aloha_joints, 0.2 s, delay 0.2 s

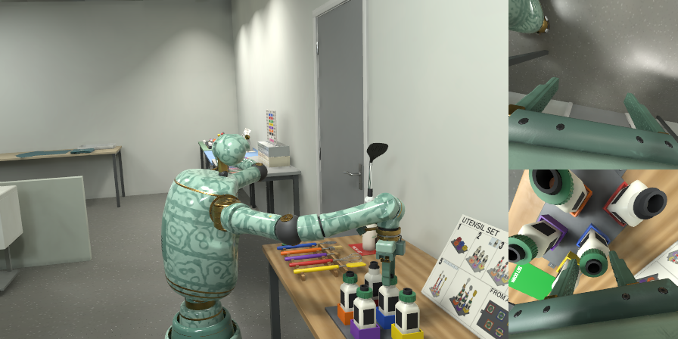R joints 103 65 -69 50 -152 132 153, 527 -621 952, 1 -1 -100, 62 78 0, 52. L joints 108 34 75 94 40 128 5, 195 677 964, 0 0 -100, 0 100 0, 110. Torso joints 208. Base. Camera -64 -1811 1502, 17 97 -16, 98 -18 -5
[1.893, 0.594, 1.311, 1.643, 0.698, 2.231, 0.092, 1.00, 1.800, 1.134, -1.196, 0.877, -2.658, 2.305, 2.677, 0.47, 0.208, 0.000, 0.000, 0.000]

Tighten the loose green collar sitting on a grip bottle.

[1.893, 0.594, 1.311, 1.643, 0.697, 2.231, 0.092, 1.00, 1.793, 1.130, -1.189, 0.865, -2.659, 2.309, 2.721, 0.48, 0.208, 0.000, 0.000, 0.000]
